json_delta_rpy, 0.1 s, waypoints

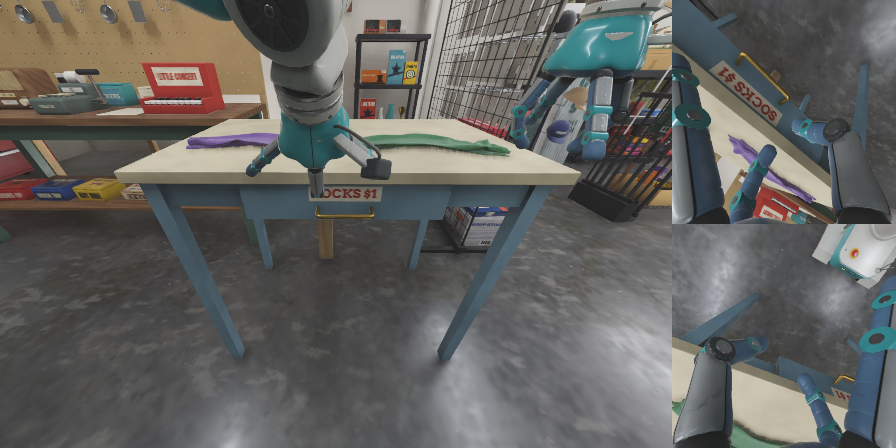R 485 -295 202, 0 0 -100, 34 94 0, 44, tips 0 -29 123, 96 0 109, 0 29 123, -96 0 109. L 479 24 155, 58 0 -82, -82 -1 -58, 26, tips 0 20 123, 95 0 110, 0 -20 123, -96 0 108. Base. Head 0 34. Camera 166 0 284, 82 0 -57, 0 -100 0

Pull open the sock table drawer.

{"right": {"position": {"x": 0.2, "y": 0.1, "z": 0.1}, "rotation": {"roll": 0.0, "pitch": -0.2, "yaw": 0.1}, "thumb": {"thumb_x": 0.0, "thumb_y": -0.3, "thumb_z": 0.0}, "index": {"index_x": 0.3, "index_y": 0.0, "index_z": -0.2}, "middle": {"middle_x": 0.0, "middle_y": 0.5, "middle_z": 0.2}, "ring": {"ring_x": -0.3, "ring_y": 0.0, "ring_z": -0.3}}, "left": {"position": {"x": 32.3, "y": -21.5, "z": -53.4}, "rotation": {"roll": 0.2, "pitch": -9.2, "yaw": -0.6}, "thumb": {"thumb_x": 0.0, "thumb_y": 0.6, "thumb_z": 0.0}, "index": {"index_x": 1.8, "index_y": 0.0, "index_z": -0.9}, "middle": {"middle_x": 0.0, "middle_y": -0.3, "middle_z": 0.1}, "ring": {"ring_x": 0.0, "ring_y": 0.0, "ring_z": -0.3}}, "head": {"pan": -0.3, "tilt": 0.0}}
